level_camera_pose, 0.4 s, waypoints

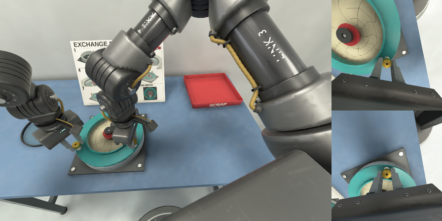R -117 444 250, 0 100 0, -11 0 -99, 23. L -315 444 240, 0 100 0, -56 0 -83, 23. Base. Camera 527, 0 74 67, 100 0 0
R471611313500600500489500401023 L421611310500600500444500417023 B500500500

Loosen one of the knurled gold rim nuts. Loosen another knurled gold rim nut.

R471611313500600500573500432000 L421611310500600500534500406000
